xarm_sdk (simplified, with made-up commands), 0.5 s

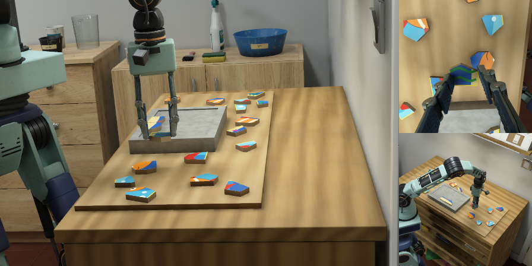R 542 29 109, 0 0 -100, -74 -67 0, 45. Base. Camera 1460 -954 491, -61 74 -29, 78 62 -7
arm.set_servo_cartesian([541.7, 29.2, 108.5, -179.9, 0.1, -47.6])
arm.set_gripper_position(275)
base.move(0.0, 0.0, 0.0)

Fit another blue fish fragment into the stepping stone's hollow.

arm.set_servo_cartesian([453.1, 137.5, 108.7, -179.9, 0.7, -46.1])
arm.set_gripper_position(219)
